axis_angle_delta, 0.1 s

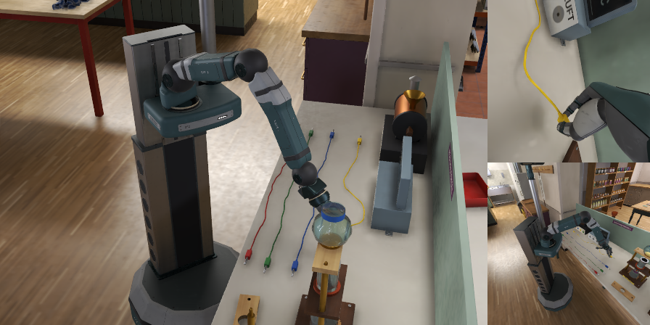R 687 194 847, 38 -36 -85, 54 83 -11, 4, tips 15 32 124, 16 58 125, 6 44 64. Base. Camera 1657 -652 1970, -73 41 -54, 50 87 -2

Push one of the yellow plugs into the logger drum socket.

position: -4.8 3.1 0.4; rotation: -0.43 0.14 0.89 8.7; gripper: 0.0; thumb: 0.2 1.7 -0.6; index: 0.2 -1.6 -0.6; middle: 0.0 0.1 -0.1
